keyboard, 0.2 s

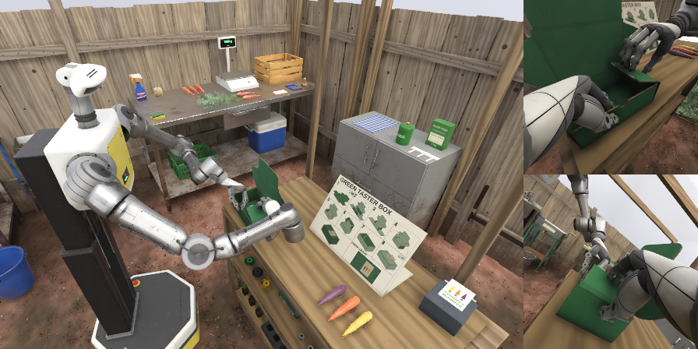R 9 859 934, -27 79 55, -35 -62 70, 58, tips 13 14 134, 25 88 136, 7 88 135, -11 89 132. L -101 897 1022, 11 87 -49, -98 1 -19, 0, tips 18 -46 134, 22 -60 136, 5 -56 134, -12 -51 129. Base. Camera 1822, 0 57 82, 100 0 0

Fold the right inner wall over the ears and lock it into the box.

R> a2 f5 w4 x1 L> ring 1 0 -1
